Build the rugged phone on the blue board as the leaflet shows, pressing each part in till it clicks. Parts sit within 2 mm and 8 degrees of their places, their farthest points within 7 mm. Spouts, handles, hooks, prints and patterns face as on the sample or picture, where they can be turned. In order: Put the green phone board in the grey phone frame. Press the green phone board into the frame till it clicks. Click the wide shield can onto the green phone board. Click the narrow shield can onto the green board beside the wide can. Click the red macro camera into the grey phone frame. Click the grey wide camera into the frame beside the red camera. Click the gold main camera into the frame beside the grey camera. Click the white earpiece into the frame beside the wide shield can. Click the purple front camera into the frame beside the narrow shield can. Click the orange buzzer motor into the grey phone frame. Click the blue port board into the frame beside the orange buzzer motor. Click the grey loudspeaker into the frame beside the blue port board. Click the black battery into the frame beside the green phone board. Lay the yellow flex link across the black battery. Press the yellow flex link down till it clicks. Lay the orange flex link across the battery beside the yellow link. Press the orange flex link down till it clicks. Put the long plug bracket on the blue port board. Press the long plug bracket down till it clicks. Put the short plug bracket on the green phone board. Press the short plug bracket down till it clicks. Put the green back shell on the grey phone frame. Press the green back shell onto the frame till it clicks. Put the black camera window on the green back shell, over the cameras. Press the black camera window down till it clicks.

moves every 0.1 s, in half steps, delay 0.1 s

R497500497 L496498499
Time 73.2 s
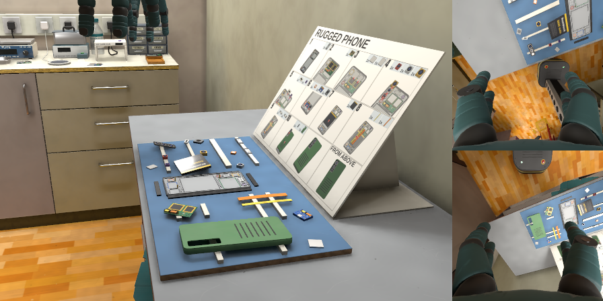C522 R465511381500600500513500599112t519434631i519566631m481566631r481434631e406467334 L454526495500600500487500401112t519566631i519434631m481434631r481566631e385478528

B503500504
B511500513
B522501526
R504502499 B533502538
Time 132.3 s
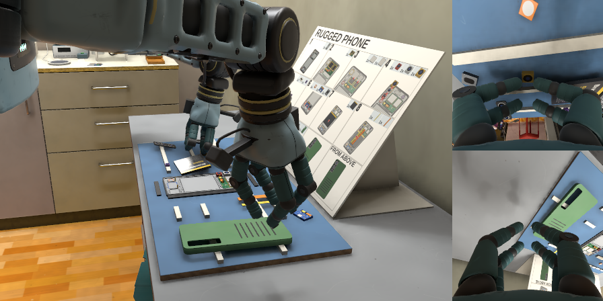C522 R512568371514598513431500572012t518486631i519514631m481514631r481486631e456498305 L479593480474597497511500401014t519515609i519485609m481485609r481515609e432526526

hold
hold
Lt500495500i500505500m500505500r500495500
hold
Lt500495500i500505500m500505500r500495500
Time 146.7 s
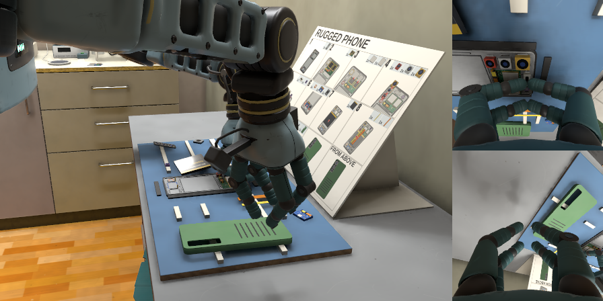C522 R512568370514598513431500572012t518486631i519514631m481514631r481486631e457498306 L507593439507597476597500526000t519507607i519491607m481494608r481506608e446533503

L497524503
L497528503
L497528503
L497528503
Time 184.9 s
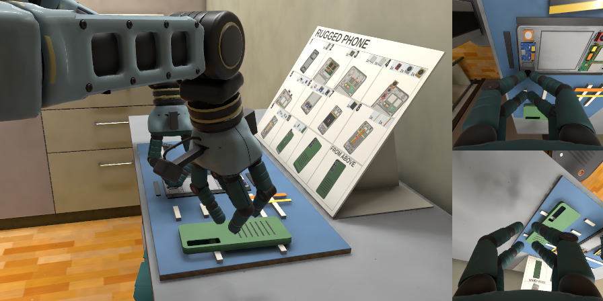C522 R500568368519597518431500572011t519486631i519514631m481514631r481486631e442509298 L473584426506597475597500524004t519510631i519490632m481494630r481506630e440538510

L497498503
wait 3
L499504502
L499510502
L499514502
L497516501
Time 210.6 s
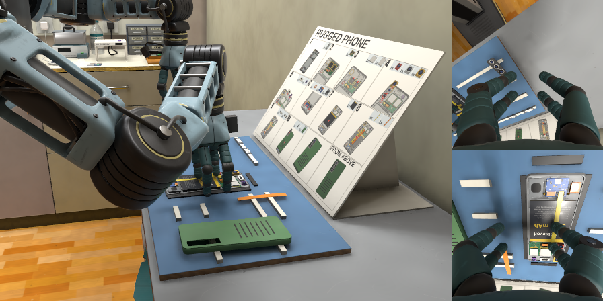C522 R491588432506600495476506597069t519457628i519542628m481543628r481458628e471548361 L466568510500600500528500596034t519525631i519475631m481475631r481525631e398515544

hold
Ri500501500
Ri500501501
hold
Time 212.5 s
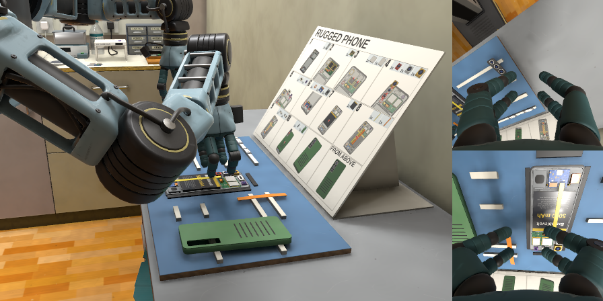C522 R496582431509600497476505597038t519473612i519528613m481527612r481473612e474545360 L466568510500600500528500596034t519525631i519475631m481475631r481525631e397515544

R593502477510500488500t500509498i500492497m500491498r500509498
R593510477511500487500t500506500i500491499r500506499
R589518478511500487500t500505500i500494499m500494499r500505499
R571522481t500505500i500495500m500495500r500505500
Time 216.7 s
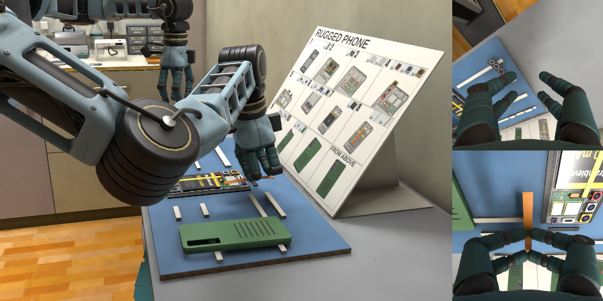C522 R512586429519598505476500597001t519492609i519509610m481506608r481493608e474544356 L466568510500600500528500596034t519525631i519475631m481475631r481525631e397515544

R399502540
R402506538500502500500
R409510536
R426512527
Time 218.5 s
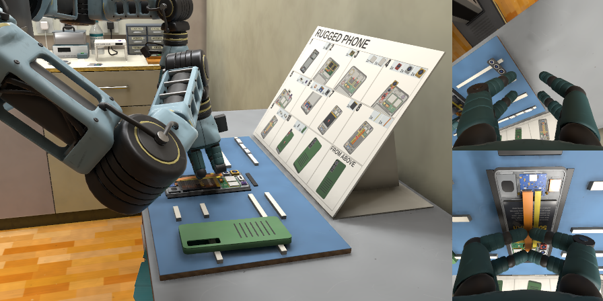C522 R489591440518598504476500597001t519492609i519509610m481506608r481493608e469550362 L466568510500600500528500596034t519525631i519475631m481475631r481525631e398515544

R499506497
R499502497t500502499i500496497r500502499
Rt500501500i500499499m500499500r500501500
Rt500499500i500501500m500501500r500499500
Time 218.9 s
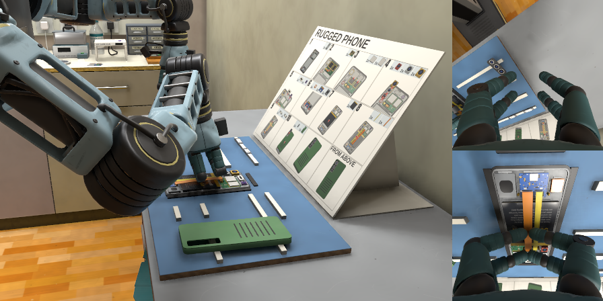C522 R489592440518598504476500597001t519492610i519509610m481506608r481493608e469551362 L466568510500600500528500596034t519525631i519475631m481475631r481525631e398515544

Rt500497500i500504500m500503500r500497500
Rt500495500i500505500m500505500r500496500
Ri500503500m500505500r500496500
Rt500498499
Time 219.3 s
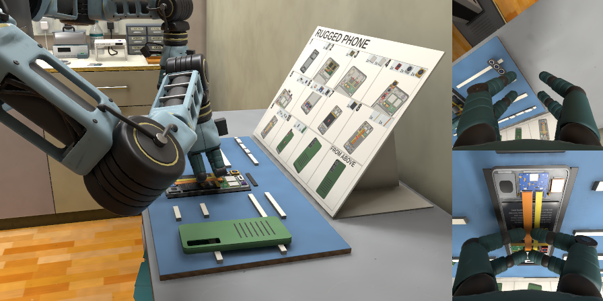C522 R489592440518598504476500597007t519489610i519512610m481509609r481491608e469551362 L466568510500600500528500596034t519525631i519475631m481475631r481525631e398515544

Ri500499499r500498500
hold
R499496497
R498492499t500494500i500506500m500506500r500493500
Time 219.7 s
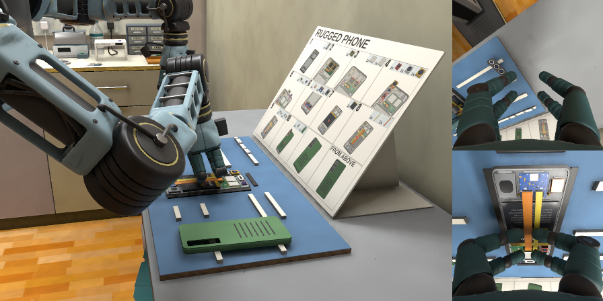C522 R489592440518598504476500597009t519487609i519513609m481512609r481488609e469551362 L466568510500600500528500596034t519525631i519475631m481475631r481525631e398515544

R497486503501500503500t500491500i500509500m500509500r500491500
R494482511503500505500t500495500i500505500m500506500r500494500
R491480520503498511500t500490503i500511503m500511503r500489503
R488478532503498516500t500495500i500506500m500506500r500494500
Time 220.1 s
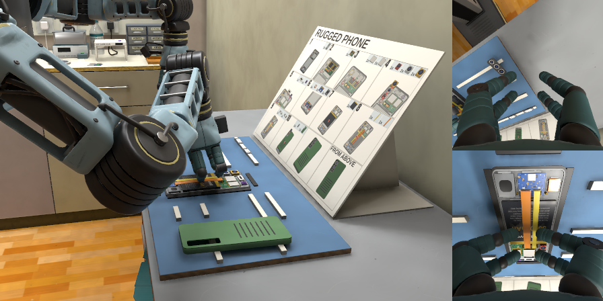C522 R489590440517598505476499597023t519480609i519519609m481519609r481481609e469550363 L466568510500600500528500596034t519525631i519475631m481475631r481525631e398515544

R488484538504498520500t500486508i500516509m500516509r500484509
R487490540504500522500t500486512i500513511m500513511r500487511
R489496534505500518500i500513511m500513511r500488511
R490498526504500514500t500494505i500507506r500493506
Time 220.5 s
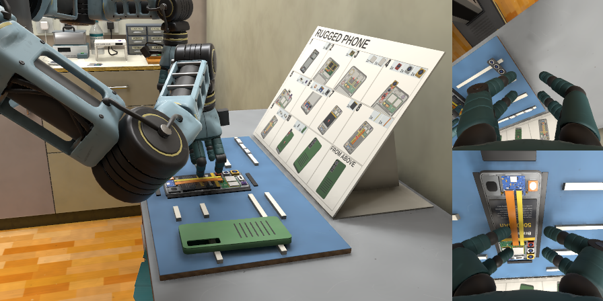C522 R487588446508600506475496597049t519467617i519532617m481532617r481468616e470549369 L466568510500600500528500596034t519525631i519475631m481475631r481525631e398515544

R493498515
hold
hold
hold
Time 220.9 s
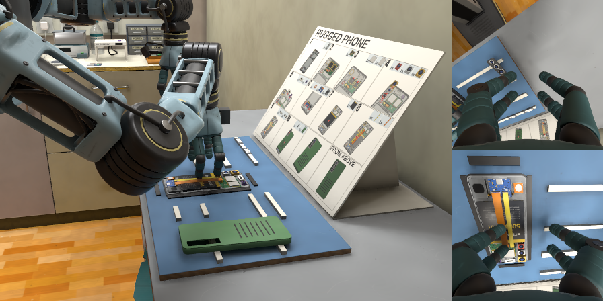C522 R486588450502600508476493597062t519461622i519539623m481540623r481461622e469549372 L466568510500600500528500596034t519525631i519475631m481475631r481525631e398515544

hold
R498502499
R498504499
hold
R499504497
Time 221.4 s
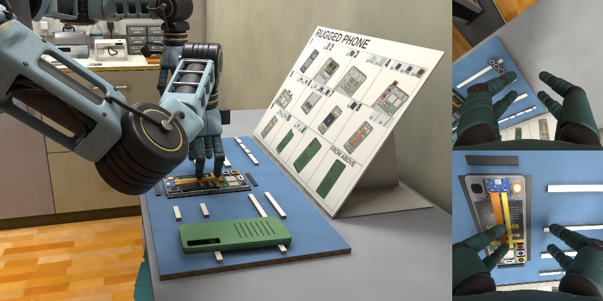C522 R486588450501600508476493597062t519461622i519539623m481540623r481461622e469549372 L466568510500600500528500596034t519525631i519475631m481475631r481525631e398515544

hold
hold
R499502497
hold
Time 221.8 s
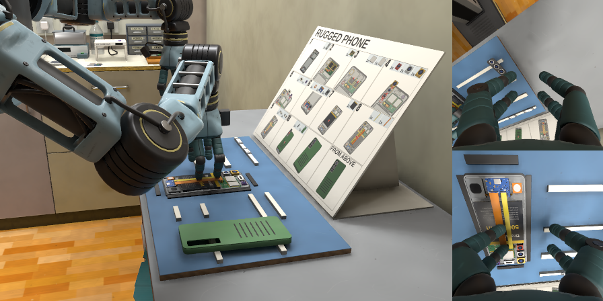C522 R486589450501600508476493597062t519461622i519539623m481540623r481461622e469549372 L466568510500600500528500596034t519525631i519475631m481475631r481525631e398515544

R499500497
hold
Rt500499501
hold
hold
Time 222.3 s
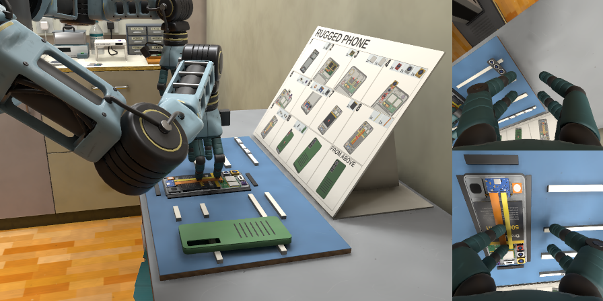C522 R486589450501600508476493597062t519461623i519539623m481540623r481461622e469549372 L466568510500600500528500596034t519525631i519475631m481475631r481525631e398515544

R499502497
hold
R499504497501500498500
R499504497501502496500
R499506497
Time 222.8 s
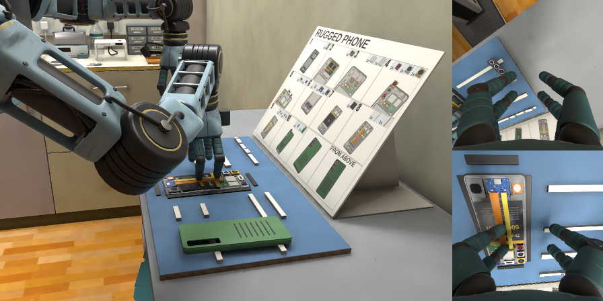C522 R486589450502600508476493597062t519461623i519539623m481540623r481461622e469549372 L466568510500600500528500596034t519525631i519475631m481475631r481525631e398515544

R499510496
R499512496503500499500
R499516497
hold
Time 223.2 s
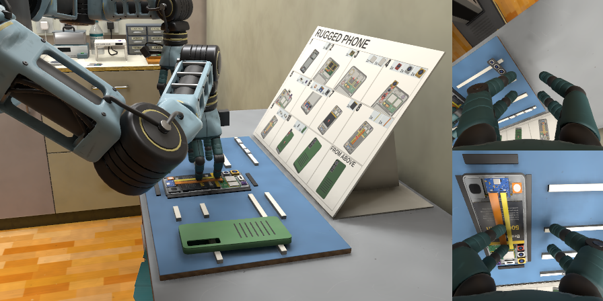C522 R486589450503600507476494597062t519461622i519539623m481540623r481461622e469549372 L466568510500600500528500596034t519525631i519475631m481475631r481525631e398515544

R499514497t500498501
hold
hold
R499504497t500497502 Lt500497499i500502500m500503499r500497500
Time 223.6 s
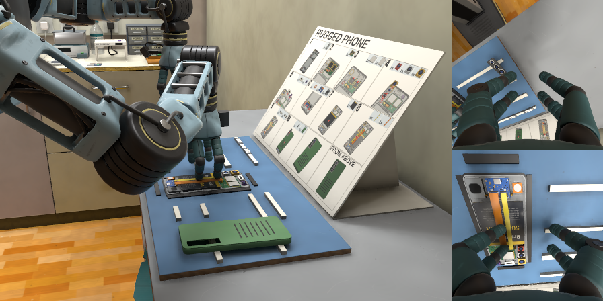C522 R486589450503600507476494597062t519461622i519539623m481540623r481461622e469549372 L466568510500600500528500596034t519525631i519475631m481475631r481525631e398516544

R499494497 Lt500492498i500511498m500512497r500489498
R499488497 Lt500497499i500504499m500505499r500496499
R499480497t500497502 Lt500492498i500513497m500513497r500488497
R499472496 Lt500503501i500496501m500495501r500504501
R500460494t500501499 Li500495502m500494502
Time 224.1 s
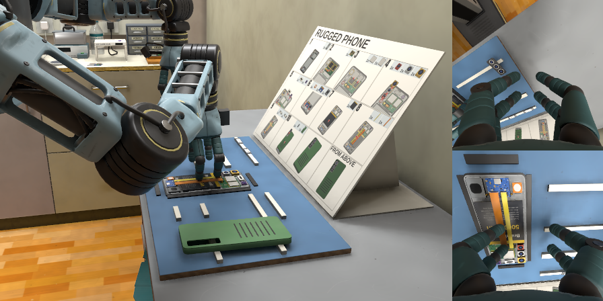C522 R486588450503600508476493597064t519459624i519539623m481540623r481461622e469549372 L466568510500600500528500596021t519519630i519482629m481483629r481518629e398516544

R500444485501498498500t500502499 Lr500507502
R505428472500494500500t500502499
R511418453500490500500
R515416431498488499500e530464453
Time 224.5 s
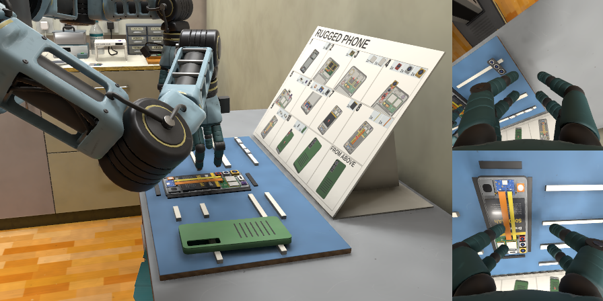C522 R487579447503600509475493596063t519460623i519539623m481540623r481461622e472546370 L466568510500600500528500596029t519523631i519478631m481478631r481522631e398515544

R521432408497484497500e538448420
R525452388497480497500e539434391
R530472373496476499500e526436370
R531486363496474499500e507448366
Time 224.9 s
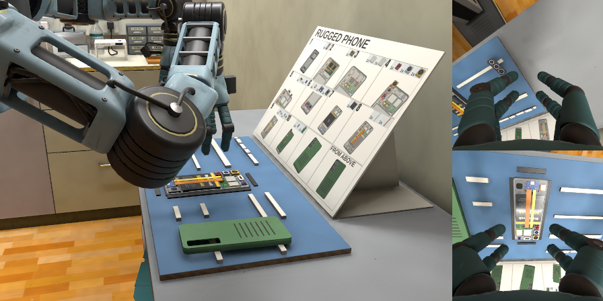C522 R490569436504600508468494594063t519460623i519539623m481540623r481461622e476541360 L466568510500600500528500596029t519523631i519478631m481478631r481522631e398515544

R533494357496474501500 L510500495501496498500
R533498355496474501500 L523500493499492497500
R533500355494474500500 L552498487498484493500
R533500355494474498500 L579500481499474491500
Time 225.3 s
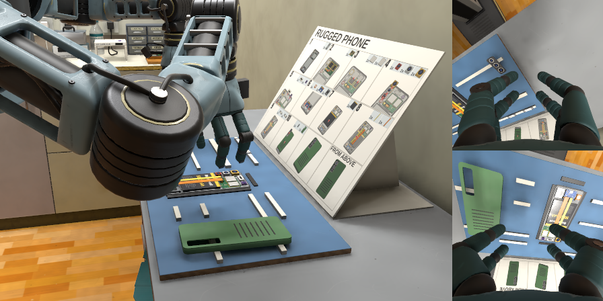C522 R495568415504600507455495589063t519460623i519539623m481540623r481461622e476534339 L468568510500600500526500597029t519523631i519478631m481478631r481522631e399516543

R533500355494474498500 L604508476498466487500
R533500357496474499500 L620520471499460483500
R530500365496474499500 L627532469500458481500
R528500377496476499500 L629544469502458482500
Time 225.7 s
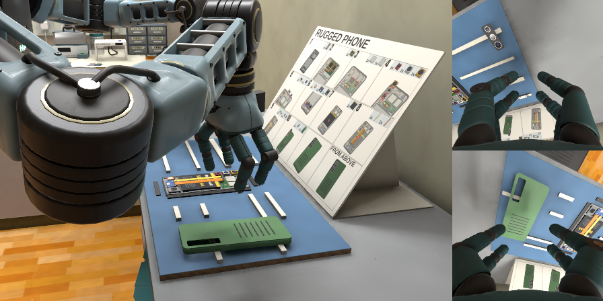C522 R501568390504600506441498581063t519460623i519539623m481540623r481461622e465527317 L485570506507600499508500600029t519523631i519478631m481477631r481522631e413522538

R523498394496480499500 L622550471502460482500
R519498414496484499500 L613552473503462484500
R513498439 L591544478502470486500e561518452
R507500458496494499500 L564534484502478488500
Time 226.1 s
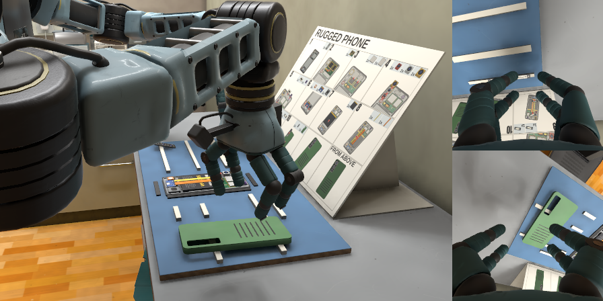C522 R505568375504600505433499574063t519460623i519539623m481540623r481461622e459522310 L502576502514599501488500599029t519523631i519478631m481477631r481522631e424526532

R503498476498496499500 L536520492
hold
hold
hold
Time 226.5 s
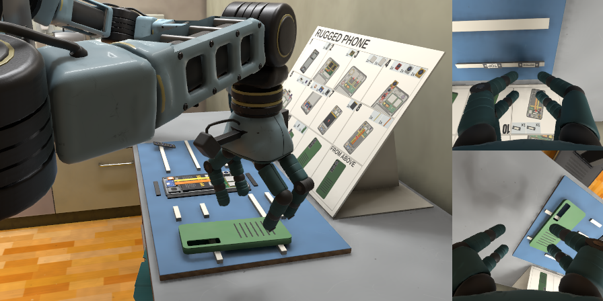C522 R506568369504600504431500572063t519460623i519539623m481540623r481461622e457520307 L511581500518598504479500598029t519523631i519478631m481477631r481522631e429528527

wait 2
R497500501
R497500503 L497498501
L497498503
hold
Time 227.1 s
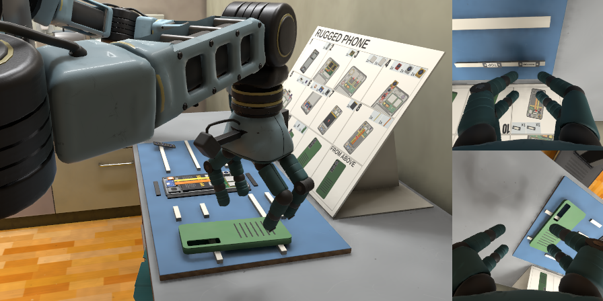C522 R506568369504600504431500572063t519460623i519539623m481540623r481461622e457520307 L511581500519598504479500598029t519523631i519478631m481477631r481522631e429528527

hold
hold
L496510501500498500500
L494520500
L494530500
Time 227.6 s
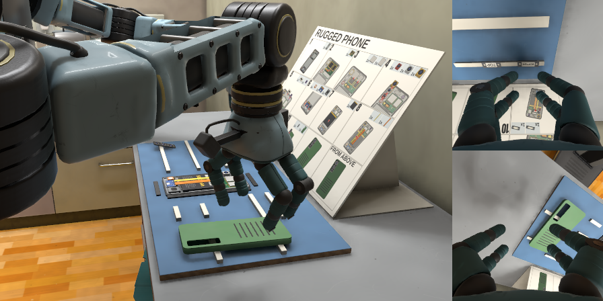C522 R506568369504600504431500572063t519460623i519539623m481540623r481461622e457520307 L511581501519598504479500598029t519523631i519478631m481477631r481522631e429528527

L496532501
L497528501
L497524501
L497516501
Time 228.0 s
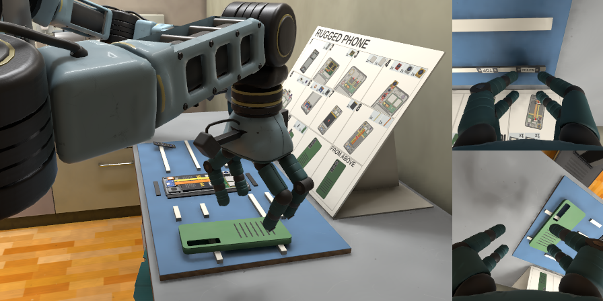C522 R506568370504600504431500572063t519460623i519539623m481540623r481461622e457520307 L510586501518598504478500598029t519523631i519478631m481477631r481522631e429530527

hold
hold
Lt500496500i500505500m500505500r500495500
hold
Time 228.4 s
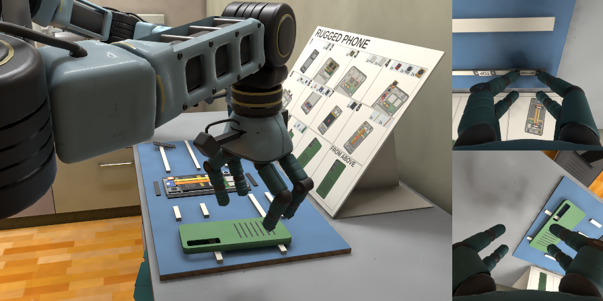C522 R506568369504600504431500572063t519460623i519539623m481540623r481461622e457520307 L510588501519598504478500598028t519522631i519478631m481478631r481522631e428530527

Lt500496500m500505500r500495500
Lt500496500i500505500m500505500r500495500
Lt500496500i500505500m500505500r500495500
Lt500501500i500501500m500505500r500495500
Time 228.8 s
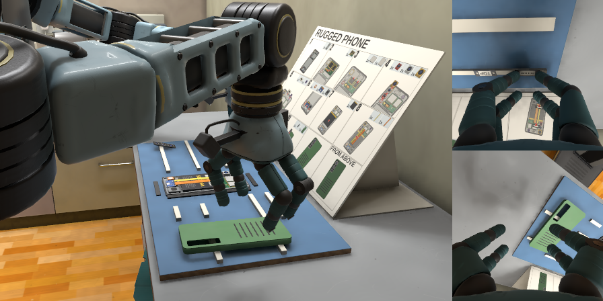C522 R506568369504600504431500572063t519460623i519539623m481540623r481461622e457520307 L510587501519598504478501598022t519519631i519480632m481484631r481515631e429530527

Lt500501500m500505500r500495500
Lm500505500r500495500
Lm500505500r500495500
Lm500505500r500495500
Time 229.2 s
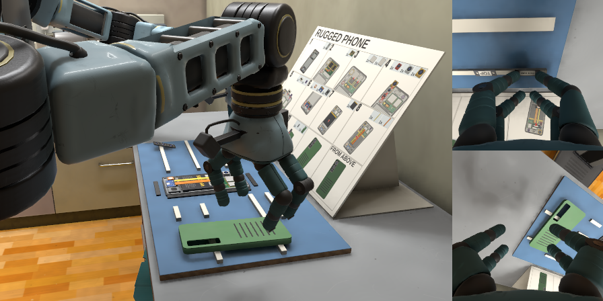C522 R506568369504600504431500572063t519460623i519539623m481540623r481461622e457520307 L510588501519598504478501598022t519519631i519480632m481489631r481510631e429530527

Lm500505500r500495500
Lt500498499i500504499m500503499r500498499
Lt500493498i500512497m500509496r500492496
Lt500488496i500518493m500515492r500485492
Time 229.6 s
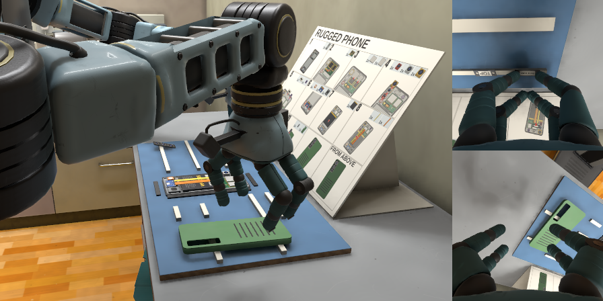C522 R506568369504600504431500572063t519460623i519539623m481540623r481461622e457520307 L510588501519598504478501598022t519519631i519481631m481493631r481507631e429530527

Lt500487495i500521492m500517491r500484491
Lm500516491
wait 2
L497494501
L496482501
L493470496
L490464486t500491497i500516495m500510495r500490495
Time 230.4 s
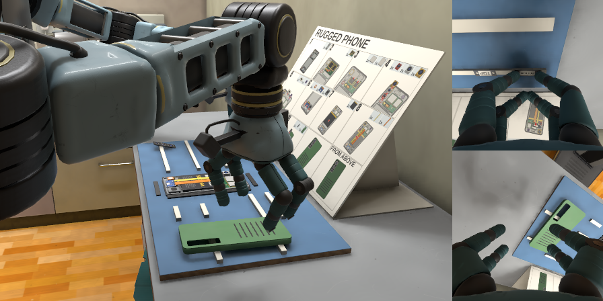C522 R506568369504600504431500572063t519460623i519539623m481540623r481461622e457520307 L510587501518598504478500598022t519518631i519480632m481495630r481506630e428530527

L481470467t500494498i500511496m500506497r500494497
L470482449
L459492424
L448498406500498500500
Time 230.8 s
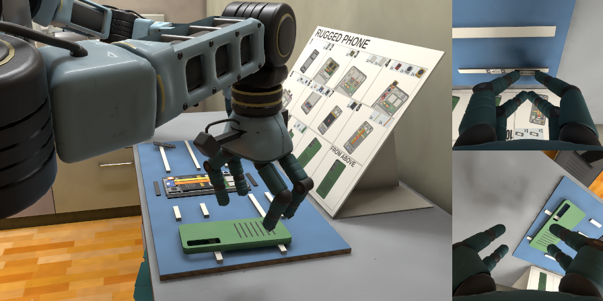C522 R506568370504600504431500572063t519460623i519539623m481540623r481461622e457520307 L508582497519598504478500598022t519518631i519480632m481494630r481506630e428529528

L439498388
L435498381t500492498i500513496m500508496r500492496
L432498376t500491497i500514495m500510495r500490495
L431500373t500490497i500516494m500512494r500488495
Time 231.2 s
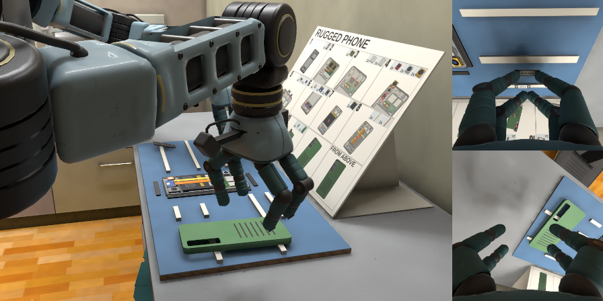C522 R506568369504600504431500572063t519460623i519539623m481540623r481461622e457520307 L500582481519598505477500597022t519519631i519480631m481494630r481506630e429531526

L429500373t500489496i500518493m500513493r500487493
L429500373t500490497i500516495m500511495r500489495
L432500378499498502500t500491497i500514495m500510495r500491495e539522443
L434502383t500492498i500513496m500508497r500492497
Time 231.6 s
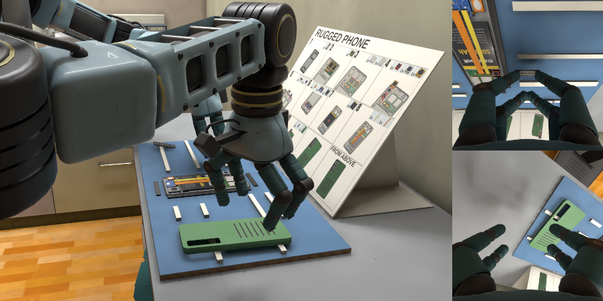C522 R506568369504600504431500572063t519460623i519539623m481540623r481461622e457520307 L488582458519598505477500597022t519518631i519480632m481494630r481506630e435537517

L442504398t500494498i500511496m500506497r500494497e530528438
L451506415t500493498i500512496m500507497r500493497e512546437
L463508438t500494498i500511497m500506497r500494497e500548446
L475506459e494542458
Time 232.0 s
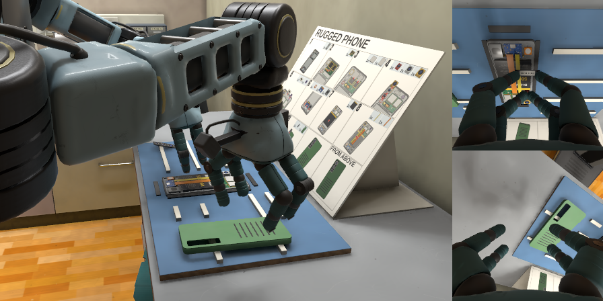C522 R506568369504600504431500572063t519460623i519539623m481540623r481461622e457520307 L480583444518598505476499597022t519519631i519480631m481494630r481506630e438540510

L484504476
hold
hold
L497500501
